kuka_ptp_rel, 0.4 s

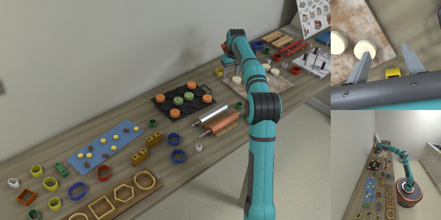R joints 60 27 70 0 83 -15, 490 -743 82, 0 1 -100, 70 71 1, 57. Camera 79 742 1181, 35 -65 -67, -88 -48 0

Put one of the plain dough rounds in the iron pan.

PTP_REL {A1 1.59, A2 1.22, A3 -0.74, A4 -0.01, A5 -0.96, A6 -4.74}
